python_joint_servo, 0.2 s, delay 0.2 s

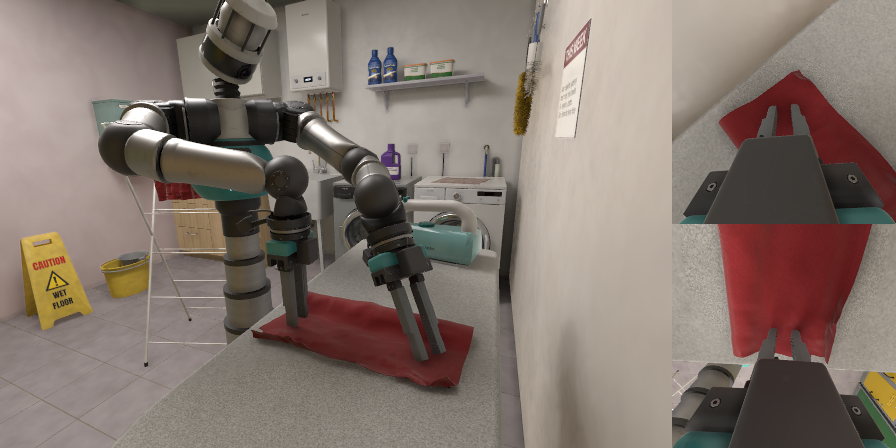R joints 79 11 -95 69 -97 79 -160, 469 5 893, 1 1 -100, 62 -79 0, 20. L joints 63 17 -63 52 40 -61 38, 647 132 895, 53 3 -85, 5 -100 0, 20. Torso joints 288. Camera 959 -147 1174, -88 41 -24, 43 90 -3
right.servo_j([1.383, 0.195, -1.659, 1.197, -1.701, 1.374, -2.784])
right.gripper.move(0.020)
left.servo_j([1.104, 0.289, -1.097, 0.907, 0.692, -1.073, 0.655])
left.gripper.move(0.020)
torso.move(0.288)

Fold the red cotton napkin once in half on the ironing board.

right.servo_j([1.378, 0.176, -1.665, 1.229, -1.707, 1.374, -2.735])
left.servo_j([1.085, 0.329, -1.094, 0.967, 0.691, -1.090, 0.669])
